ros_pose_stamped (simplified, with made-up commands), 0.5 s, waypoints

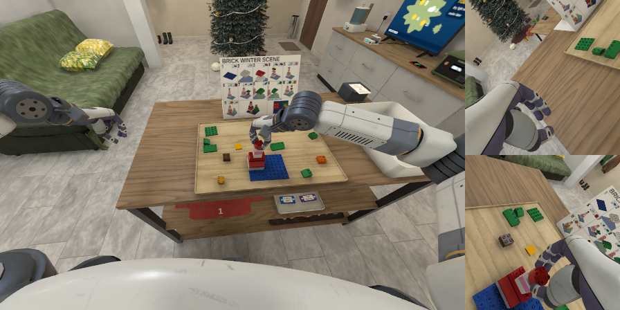R 523 -57 945, 0 0 -100, 77 64 0, 24, tips 15 28 125, 24 67 125, 6 67 125, -10 43 56, -22 42 51. L 468 429 991, 0 0 -100, -99 17 0, 16, tips 15 -31 124, 24 -62 126, 6 -62 125, -10 -40 66, -22 -39 60. Base. Head 5 51. Camera 124 7 1365, 62 6 -78, 9 -100 0
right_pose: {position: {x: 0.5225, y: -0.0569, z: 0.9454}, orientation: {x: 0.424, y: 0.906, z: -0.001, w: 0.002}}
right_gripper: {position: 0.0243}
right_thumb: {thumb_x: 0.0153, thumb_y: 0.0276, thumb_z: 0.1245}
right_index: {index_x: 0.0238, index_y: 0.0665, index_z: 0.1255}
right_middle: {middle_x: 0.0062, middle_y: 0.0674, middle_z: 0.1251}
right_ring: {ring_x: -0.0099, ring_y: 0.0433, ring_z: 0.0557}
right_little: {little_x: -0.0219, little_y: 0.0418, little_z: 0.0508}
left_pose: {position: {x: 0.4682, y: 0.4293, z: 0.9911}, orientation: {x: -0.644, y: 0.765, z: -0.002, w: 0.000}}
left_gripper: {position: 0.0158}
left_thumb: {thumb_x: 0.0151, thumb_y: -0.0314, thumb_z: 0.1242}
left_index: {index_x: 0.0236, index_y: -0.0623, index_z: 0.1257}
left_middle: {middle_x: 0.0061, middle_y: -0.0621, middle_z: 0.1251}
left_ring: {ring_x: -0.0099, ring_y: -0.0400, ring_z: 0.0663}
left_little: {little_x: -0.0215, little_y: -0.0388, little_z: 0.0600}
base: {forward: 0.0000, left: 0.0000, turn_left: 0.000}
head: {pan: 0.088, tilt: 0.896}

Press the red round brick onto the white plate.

right_pose: {position: {x: 0.5192, y: -0.0591, z: 0.9441}, orientation: {x: 0.425, y: 0.905, z: -0.001, w: 0.001}}
right_gripper: {position: 0.0094}
right_thumb: {thumb_x: 0.0170, thumb_y: 0.0453, thumb_z: 0.1198}
right_index: {index_x: 0.0229, index_y: 0.0579, index_z: 0.1227}
right_middle: {middle_x: 0.0060, middle_y: 0.0587, middle_z: 0.1222}
right_ring: {ring_x: -0.0100, ring_y: 0.0427, ring_z: 0.0559}
right_little: {little_x: -0.0215, little_y: 0.0418, little_z: 0.0508}
left_pose: {position: {x: 0.4689, y: 0.4294, z: 0.9906}, orientation: {x: -0.644, y: 0.765, z: -0.002, w: 0.000}}
left_thumb: {thumb_x: 0.0154, thumb_y: -0.0317, thumb_z: 0.1245}
left_index: {index_x: 0.0236, index_y: -0.0622, index_z: 0.1257}
left_middle: {middle_x: 0.0061, middle_y: -0.0629, middle_z: 0.1257}
left_ring: {ring_x: -0.0099, ring_y: -0.0400, ring_z: 0.0664}
left_little: {little_x: -0.0214, little_y: -0.0394, little_z: 0.0597}
base: {forward: -0.0001, left: 0.0000, turn_left: 0.000}
